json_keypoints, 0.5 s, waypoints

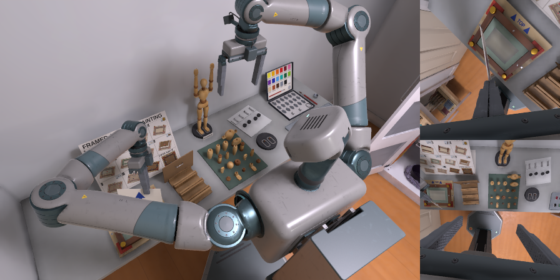R 442 -22 601, 0 0 -100, 0 -100 0, 128. L 414 368 228, -43 10 -90, 75 -51 -41, 0. Base. Camera -121 415 1132, 56 -33 -76, -47 -88 5
{"right": {"points": [442.3, -21.5, 720.6, 441.9, 52.4, 600.5, 441.9, -95.6, 600.6]}, "left": {"points": [465.4, 356.7, 336.3, 421.8, 363.3, 224.3, 406.5, 373.6, 232.7]}, "base": [0.0, 0.0, 0.000]}

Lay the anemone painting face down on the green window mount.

{"right": {"points": [442.3, -21.9, 720.5, 442.0, 52.0, 600.4, 442.0, -96.0, 600.6]}, "left": {"points": [472.8, 395.6, 286.9, 426.3, 393.5, 175.8, 408.2, 394.1, 185.3]}, "base": [0.0, -0.1, 0.000]}
